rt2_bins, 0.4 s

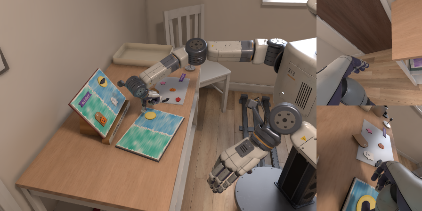R 616 -381 36, 0 0 -100, -74 -67 0, 30, tips 15 16 108, 16 78 109, 6 43 74, -10 40 66, -21 39 59. L 532 232 226, 0 0 -100, -100 0 0, 96, tips 15 12 123, 21 -106 124, 4 -106 125, -13 -107 122, -28 -104 102. Base. Camera 826 596 813, -20 -77 -61, -96 29 -4

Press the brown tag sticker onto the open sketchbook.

0 101 65 134 128 127 92 175 128 128 128 128 128 128 128 128 128 128 128 128 128 128 128 128 128 128 128 128 128 0 128 128 128 128 128 128 128 128 128 128 128 128 128 128 128 128 128 128
